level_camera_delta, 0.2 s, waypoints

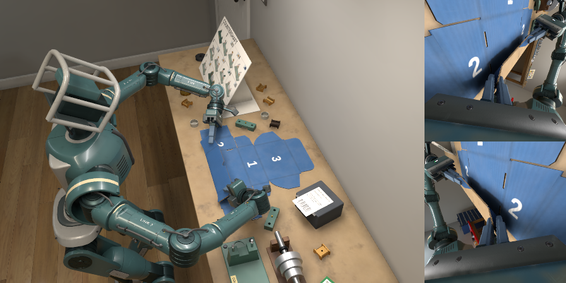R -24 1165 941, -49 54 69, 39 84 -39, 7. L -82 1164 1204, -15 54 -83, -19 -84 -51, 7. Base. Camera 1203, -5 69 72, 100 7 0

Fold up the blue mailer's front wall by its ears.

R496508494499499500493 L497508495501501500494 B500500500
